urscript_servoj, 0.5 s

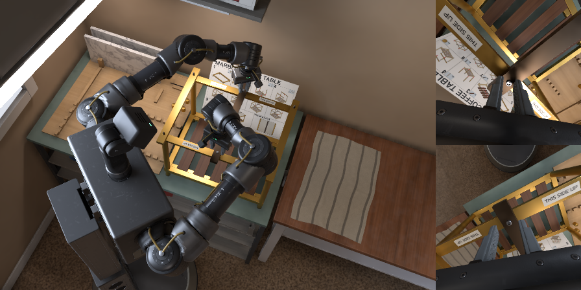R joints 107 -13 -104 90 -73 16 168, 438 82 402, 0 -1 -100, -44 90 -1, 36. L joints 105 12 -138 51 -62 39 -152, 682 290 382, -1 1 -100, -97 24 1, 19. Torso joints 923. Base. Camera -25 -571 1849, 28 40 -87, 87 -49 5
servoj([1.8597, -0.2239, -1.8145, 1.5767, -1.2695, 0.2768, 2.9247]) # right
rq_move(171) # right
servoj([1.8250, 0.2134, -2.4160, 0.8884, -1.0766, 0.6769, -2.6472]) # left
rq_move(212) # left
set_torso([0.923])
set_base([0.000, 0.000, 0.0000])

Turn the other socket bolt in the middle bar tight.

servoj([2.0170, -0.1192, -1.9039, 1.7946, -1.2108, 0.1019, 2.5588]) # right
rq_move(163) # right
servoj([1.7336, 0.2230, -2.1482, 0.7134, -1.3363, 0.5166, -1.7621]) # left
